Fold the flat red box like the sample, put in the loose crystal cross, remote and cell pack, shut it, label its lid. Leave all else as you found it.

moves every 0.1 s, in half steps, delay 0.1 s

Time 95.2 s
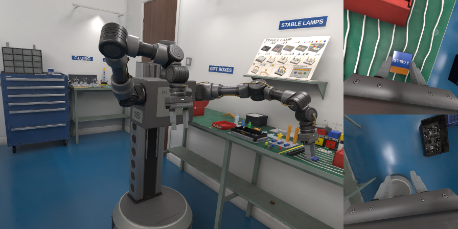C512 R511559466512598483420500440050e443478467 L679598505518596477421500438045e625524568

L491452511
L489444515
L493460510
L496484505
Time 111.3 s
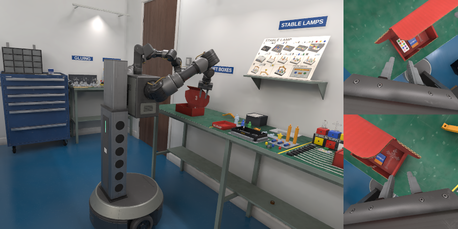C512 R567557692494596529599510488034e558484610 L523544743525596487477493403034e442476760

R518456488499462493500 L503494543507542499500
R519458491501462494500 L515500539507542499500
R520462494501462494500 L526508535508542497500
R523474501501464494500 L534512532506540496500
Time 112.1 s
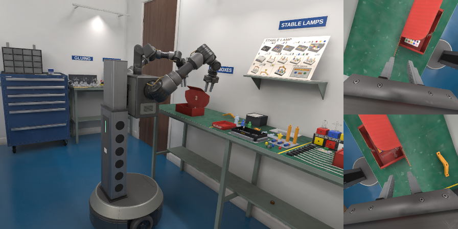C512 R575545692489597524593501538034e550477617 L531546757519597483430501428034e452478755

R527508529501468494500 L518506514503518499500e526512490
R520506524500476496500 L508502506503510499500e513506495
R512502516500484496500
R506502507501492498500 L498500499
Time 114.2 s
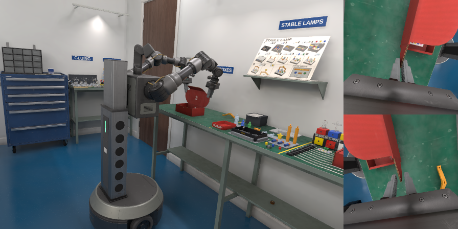C512 R581558702484597518581503559018e550487634 L539558759512597478420497441003e465488753

hold
R498500499500502500500 L498500499500498500500
R493498497501516498500 L493500495503486499500
R488500493502530496500 L489500491503470497500
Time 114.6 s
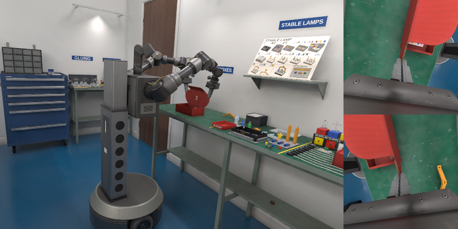C512 R581558701484597518582503557002e550487634 L539558759513597479420497440002e465488753

R482500490504538495500 L484500486503462497500
R481500489504540495500 L485500485502460496500
R482500492503540497500 L487502485502460496500
R481500494503540497500 L488502484502460496500
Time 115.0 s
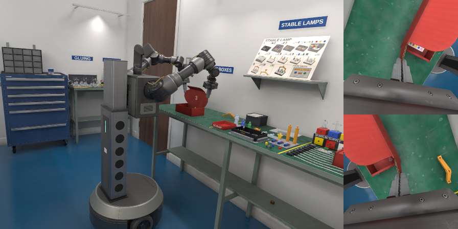C512 R577558699493597523594499534002e553485625 L536558757520597486439502421002e458487759

R480500496505540498500 L488502484500460496500
R480502496505540498500 L490502483500460496500
R482502496505540498500 L490502483500460496500
R481502498505540498500 L491502481500460496500
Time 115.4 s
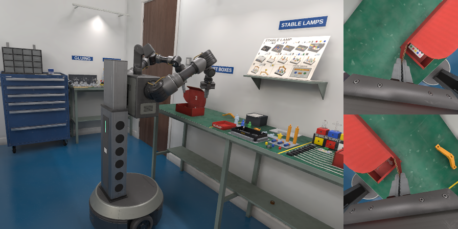C512 R573558698502596526600496506002e556485619 L533558754527596494463505407002e452487763

R480502500505540498500 L493504482500460496500
R480502500505540498500 L493504482498460495500
R480502500505540498500 L494504480498460495500
R480502502507540499500 L495504481498460495500
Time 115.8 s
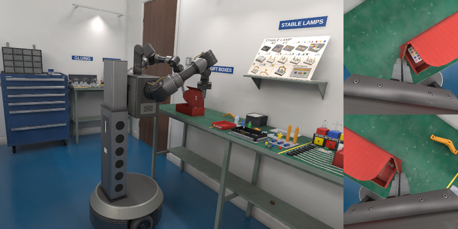C512 R570559698512595528597494478002e556485617 L532559750531595503491506401002e451487765

R481504503507538499500 L497504481498462495500
R482504505507538499500 L497504481498462495500
R482504505507540499500 L500504480498460495500
R482502507507540499500 L500504480498460495500
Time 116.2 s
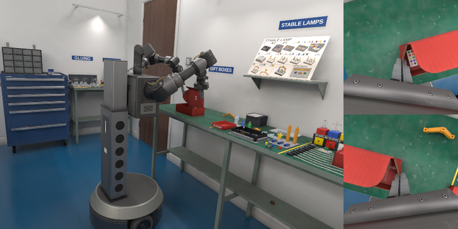C512 R566560699521594528588495452002e556485618 L532559746534594512519505402002e452487763

R483502508507540499500 L502504481496460494500
R485502509507538499500 L502504481496462494500e516484472
R485504509509538500500 L504504482496462494500e516476463
R484504506510536498500e478486525 L502506481499464493500e516480468
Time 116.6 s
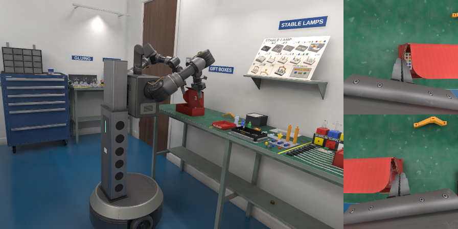C512 R563560700529592525571497430002e553484623 L532560743534592520545503411002e456485759

R483512499515524487500e475476513 L495512482505476483500e508492486
R480518491519510476500e482480501 L483520484516492474500
R476524485522500470500e489492504 L477524483520500469500
R479528484523500468500e487498520 L479528484523500468500
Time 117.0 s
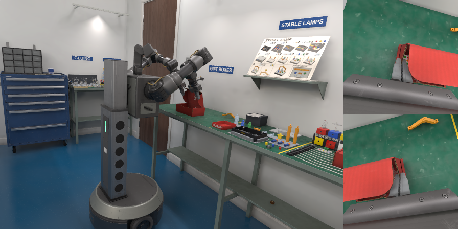C512 R559563700543585531560499420002e550481626 L530563740543585531558501418002e458482755

R482530486523500467500e477500542 L482530486523500468500e531486455
R483532488523500467500e453494567 L481534488523500468500e547482427
R483532488523500467500e427492592 L481534488523500468500e567482392
R487530490522500470500e406498610 L485532489522500470500e579492364
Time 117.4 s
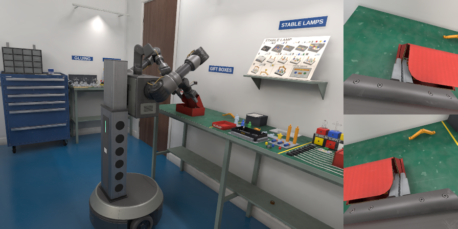C512 R556568697559568543560499420002e545480633 L527568737559568543558501418002e464480746

R492518494513500480500 L492520494512500481500e555500395
R496508498 L497510497
L498502499500500500500
hold
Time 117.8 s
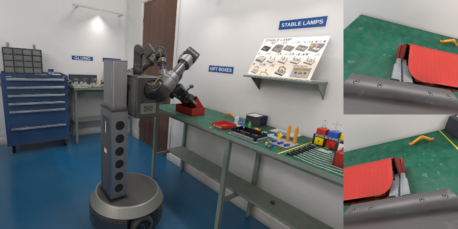C512 R554572696568554550560498420002e531480649 L525572735568554549558501418002e475479727

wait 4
R499500502
hold
hold
L500500500500500500514
hold
